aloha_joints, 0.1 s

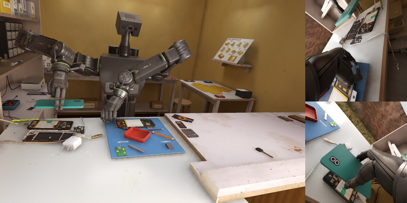R joints 135 58 -124 117 80 -62 50, 518 -239 103, 2 -8 -100, 99 14 1, 72, tips 13 -3 105, 20 82 105, 5 82 105, -9 36 47, -19 35 43. L joints 123 13 -123 112 72 -39 75, 466 -60 7, 0 0 -100, -80 60 1, 5, tips 14 -27 90, 15 -52 92, 5 -36 62, -9 -35 54, -18 -33 49. Torso joints 667. Base. Camera 1260 -37 375, -93 19 -31, 16 98 12
[2.144, 0.231, -2.146, 1.960, 1.249, -0.681, 1.318, 0.06, 0.014, -0.027, 0.090, 0.015, -0.052, 0.092, 0.005, -0.036, 0.062, -0.009, -0.035, 0.054, -0.018, -0.033, 0.049, 2.348, 1.015, -2.166, 2.034, 1.404, -1.081, 0.876, 0.90, 0.013, -0.003, 0.105, 0.020, 0.082, 0.105, 0.005, 0.082, 0.105, -0.009, 0.036, 0.047, -0.019, 0.035, 0.043, 0.667, 0.000, 0.000, 0.000]

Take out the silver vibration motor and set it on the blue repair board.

[2.149, 0.231, -2.143, 1.958, 1.260, -0.682, 1.310, 0.07, 0.015, -0.027, 0.090, 0.015, -0.051, 0.092, 0.005, -0.037, 0.063, -0.009, -0.034, 0.054, -0.018, -0.033, 0.049, 2.348, 1.015, -2.166, 2.034, 1.404, -1.081, 0.876, 0.71, 0.014, 0.032, 0.103, 0.018, 0.064, 0.106, 0.005, 0.066, 0.105, -0.009, 0.036, 0.046, -0.018, 0.035, 0.043, 0.667, 0.000, 0.000, 0.000]
